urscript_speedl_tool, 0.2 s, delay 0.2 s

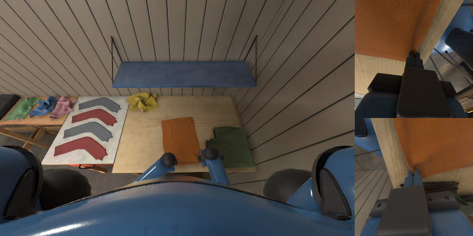R 169 836 182, -1 100 7, -16 -7 98, 5. L -47 836 152, -2 100 8, 17 8 -98, 4. Base. Head 0 58. Camera 857, 0 85 53, 100 0 0

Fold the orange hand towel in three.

speedl(in_tool([0.000, 0.056, -0.087, -0.07, -0.01, 0.01]), a=5) # right
rq_move(254) # right
speedl(in_tool([0.002, -0.043, -0.087, 0.07, -0.02, 0.00]), a=5) # left
rq_move(249) # left
set_base([0.000, 0.000, 0.00])
set_head([0.00, 0.00])
